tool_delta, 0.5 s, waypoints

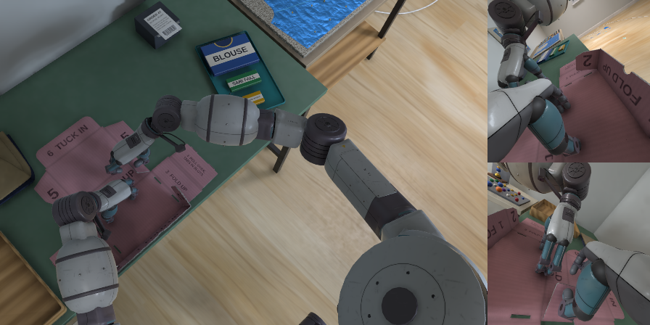R -194 1455 591, -15 98 -9, -87 -17 -46, 21, tips 25 29 132, 26 87 135, 8 54 93. L -209 1487 476, 0 100 0, -57 0 -82, 72, tips 22 -12 153, 30 -105 155, 6 -103 154. Base. Camera 1509, 11 91 39, 99 -11 0

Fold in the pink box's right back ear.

R506518554500500500499t499501500i500500500m500500499 L501502517499501500502t500501500i500500501m500498501 B500500500
